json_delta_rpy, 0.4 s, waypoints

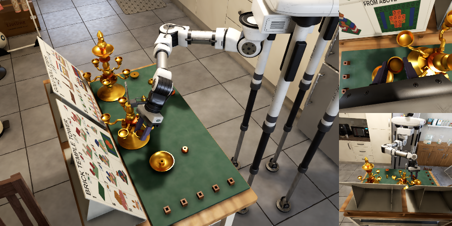R 707 343 154, 41 29 -86, 57 -82 -1, 40. Base. Camera 577 1128 1058, 1 -71 -71, -100 -1 -1

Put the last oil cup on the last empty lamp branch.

{"arm": {"position": {"x": -35.8, "y": -45.8, "z": 34.9}, "rotation": {"roll": -0.3, "pitch": 0.3, "yaw": 10.9}, "grip": 0.27}, "base": {"forward": -0.1, "left": 0.2, "turn_left": 0.0}}
